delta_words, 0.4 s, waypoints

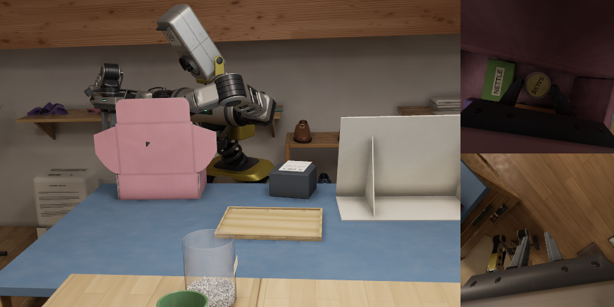R -460 397 2020, -10 99 -13, -80 -1 60, 30. L -270 516 1654, -3 94 -34, -100 0 8, 57. Base. Camera 537, -1 24 97, 100 4 0

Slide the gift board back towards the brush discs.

R right 0 tipaway 0 L right 19 up 84 away 5 tipaway 0 B499500500
